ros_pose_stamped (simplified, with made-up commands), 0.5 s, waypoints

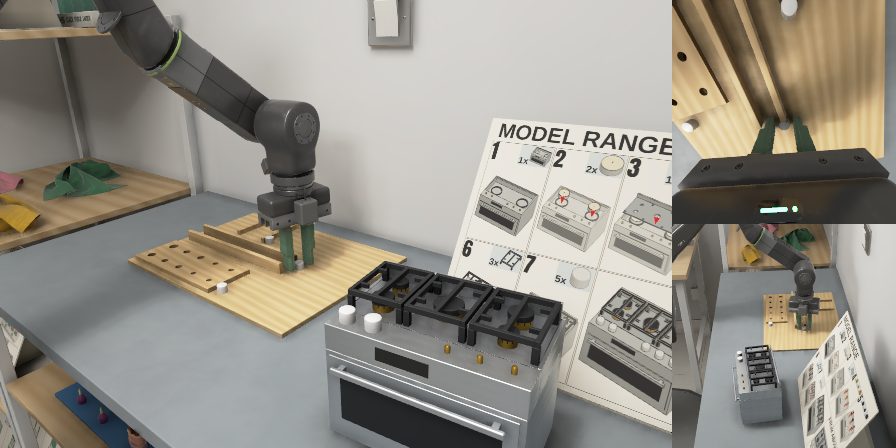R 653 -180 24, 0 0 -100, 92 -40 0, 26. Base. Camera 5 -650 393, 80 49 -36, 51 -86 -4
pose: {position: {x: 0.6535, y: -0.1797, z: 0.0241}, orientation: {x: 0.836, y: 0.548, z: 0.003, w: 0.000}}
gripper: {position: 0.0260}
base: {forward: 0.0000, left: 0.0000, turn_left: 0.000}

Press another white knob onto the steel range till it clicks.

pose: {position: {x: 0.6533, y: -0.1804, z: 0.0302}, orientation: {x: 0.837, y: 0.548, z: 0.000, w: -0.002}}
gripper: {position: 0.0000}
base: {forward: -0.0001, left: 0.0000, turn_left: 0.000}
